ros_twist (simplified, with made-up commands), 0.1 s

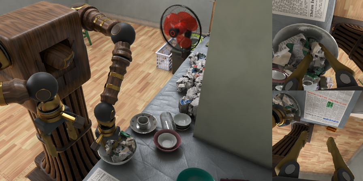R 428 -250 275, 0 0 -100, 0 -100 0, 60. L 430 -69 47, -1 0 -100, -91 -41 1, 1. Camera 886 -481 829, -47 62 -63, 81 58 -4

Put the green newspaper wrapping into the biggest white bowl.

right_twist: {linear: {x: 0.000, y: 0.000, z: 0.000}, angular: {x: 0.00, y: 0.00, z: 0.00}}
right_gripper: {position: 0.060}
left_twist: {linear: {x: 0.000, y: 0.000, z: 0.000}, angular: {x: 0.00, y: 0.00, z: 0.00}}
left_gripper: {position: 0.000}
